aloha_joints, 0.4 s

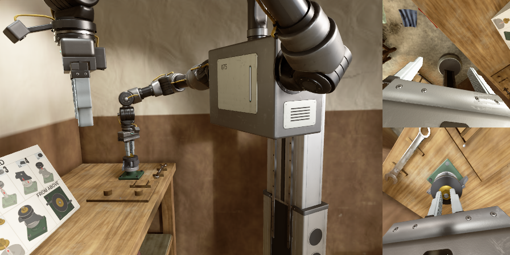R joints 31 85 -46 79 -75 -1 140, 332 -696 130, 0 0 -100, 86 52 0, 20. L joints 129 15 -128 78 -74 42 146, 594 219 439, 0 0 -100, 0 -100 0, 110. Torso joints 878. Base. Camera 621 732 489, -41 -90 -16, -91 42 -4
[2.252, 0.269, -2.230, 1.357, -1.289, 0.729, 2.542, 1.00, 0.549, 1.487, -0.811, 1.373, -1.306, -0.018, 2.451, 0.18, 0.878, 0.000, 0.000, 0.000]

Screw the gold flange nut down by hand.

[2.252, 0.269, -2.230, 1.357, -1.289, 0.729, 2.542, 1.00, 0.568, 1.492, -0.838, 1.379, -1.298, -0.017, 1.466, 0.30, 0.878, 0.000, 0.000, 0.000]
